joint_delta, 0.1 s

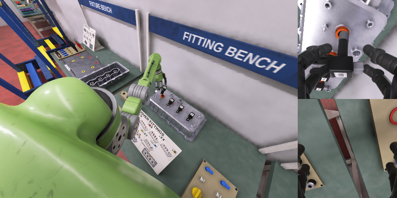R joints 78 -54 95 68 126 141 -17, 147 -493 168, 0 0 -100, 42 91 0, 126, tips 18 -74 147, 18 74 147, -18 74 147, -18 -74 147. L joints 21 30 49 21 60 -122 -141, 638 325 184, 12 -29 -95, 96 26 5, 46, tips 18 31 146, 18 -31 147, -18 -33 147, -18 33 147. Torso joints 841. Base. Head 38 53. Camera 92 46 806, 47 37 -80, 61 -79 0

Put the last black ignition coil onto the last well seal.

Ri500500500m500500500 L518491506491532514524501t500500500i500499500m500521495r500480495 B500500500 E499500
